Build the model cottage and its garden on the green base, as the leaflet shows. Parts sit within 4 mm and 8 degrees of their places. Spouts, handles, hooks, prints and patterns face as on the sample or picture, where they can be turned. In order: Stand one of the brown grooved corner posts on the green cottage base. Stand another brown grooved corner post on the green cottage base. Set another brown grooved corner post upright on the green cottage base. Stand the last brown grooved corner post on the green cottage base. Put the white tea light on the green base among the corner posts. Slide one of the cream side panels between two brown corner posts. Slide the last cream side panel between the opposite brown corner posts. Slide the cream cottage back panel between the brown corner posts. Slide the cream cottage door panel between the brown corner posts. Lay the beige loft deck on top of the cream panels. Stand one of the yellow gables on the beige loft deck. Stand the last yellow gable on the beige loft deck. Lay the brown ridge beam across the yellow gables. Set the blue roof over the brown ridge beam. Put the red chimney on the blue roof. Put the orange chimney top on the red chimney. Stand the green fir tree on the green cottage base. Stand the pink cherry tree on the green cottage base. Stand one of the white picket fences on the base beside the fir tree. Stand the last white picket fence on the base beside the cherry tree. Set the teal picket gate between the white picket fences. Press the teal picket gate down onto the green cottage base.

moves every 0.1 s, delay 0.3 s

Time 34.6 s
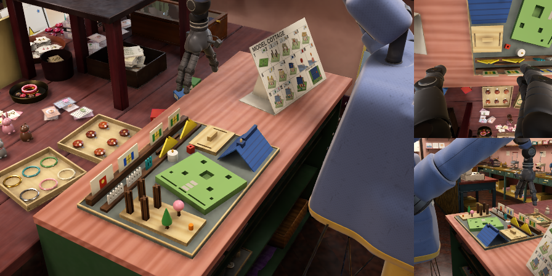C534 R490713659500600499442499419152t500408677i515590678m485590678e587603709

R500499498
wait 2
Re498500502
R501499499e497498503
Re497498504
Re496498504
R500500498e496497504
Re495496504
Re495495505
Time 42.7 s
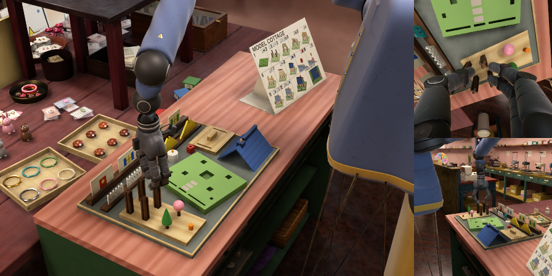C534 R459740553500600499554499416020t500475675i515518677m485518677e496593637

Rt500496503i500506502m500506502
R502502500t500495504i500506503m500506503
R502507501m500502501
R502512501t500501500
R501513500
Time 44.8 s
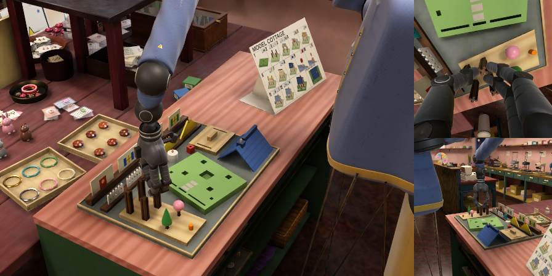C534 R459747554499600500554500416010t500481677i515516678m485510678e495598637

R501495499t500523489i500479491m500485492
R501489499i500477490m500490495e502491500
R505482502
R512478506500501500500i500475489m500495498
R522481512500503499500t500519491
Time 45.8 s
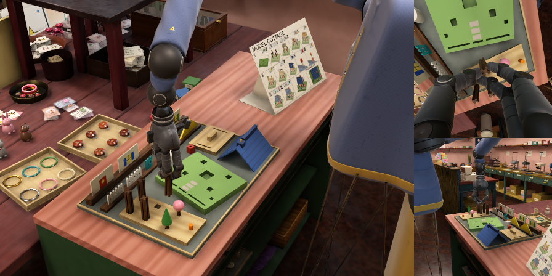C534 R473738562501600499549499413000t500488675i515517678m485496672e500590649

R546499527499507498500e514501538
R546500527499507498500e515502538
R543500525499506498500e515503536
R538500522499505498500e514503531
R532501518500504498500
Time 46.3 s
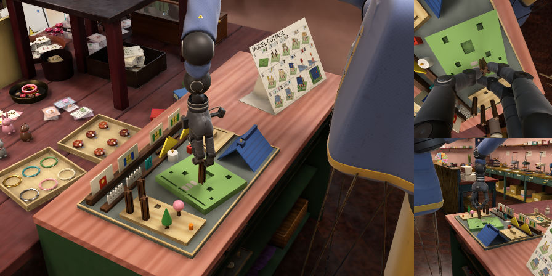C534 R498739578503600496537496407000t500488675i515517678m485496672e507590669

R526502514500503498500
R518504509500502499500i500474488
R511505505
R505504502
hold
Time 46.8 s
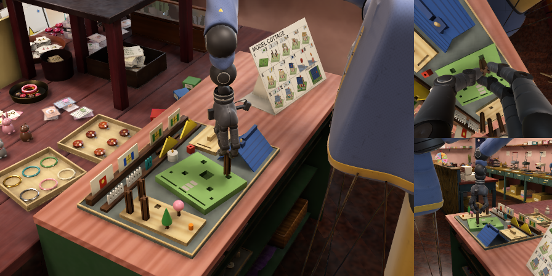C534 R514740588504600494530493405000t500488675i515517678m485496672e512592681

R501499498
hold
hold
R499500499
R497501498500501499500
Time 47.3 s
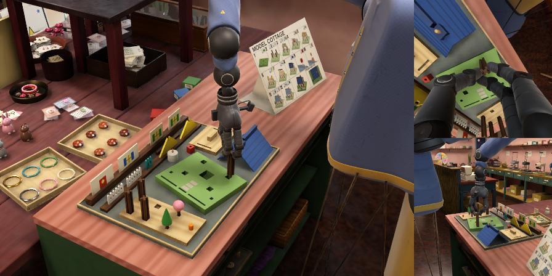C534 R515741589504600495530494405000t500488675i515517678m485496672e512593682

R496502498500502499500t500518492i500473488
R497502498
R499503498
R501504498
R501504498
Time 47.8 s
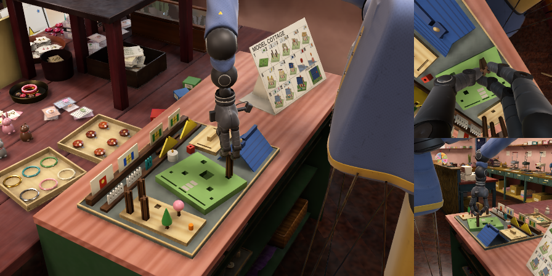C534 R513742589505600494528493404000t500487675i515517678m485496672e512594682

R501504499
R500505499
R500506499
R500506499
R501506499
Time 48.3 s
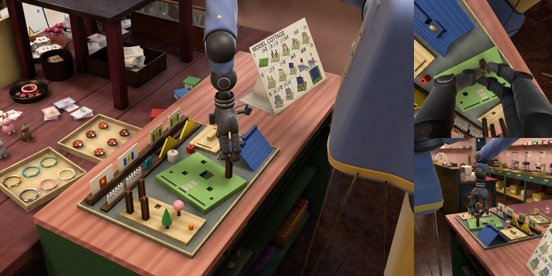C534 R513745588505600494528493404000t500488675i515517678m485496672e511596682

R501506499
R501506499i500472487m500494498e499504501
hold
R501499499
hold
